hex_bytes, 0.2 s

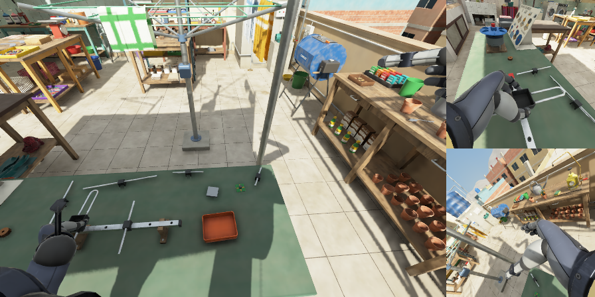R 286 87 278, -32 33 89, 95 11 30, 96, tips 15 -12 123, 21 106 124, 4 106 125, -13 107 122, -28 104 102. L -501 591 260, -5 75 66, 100 0 8, 29, tips 15 -17 124, 14 -75 125, 6 -45 62, -10 -43 56, -22 -42 51. Base. Camera 721, 0 69 73, 100 0 0

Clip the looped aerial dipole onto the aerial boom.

8008008008008008000008008008008008008008008008008008008008008008007E48068147F47FE801DBD800800800800800800800800800800800800800800800800800800
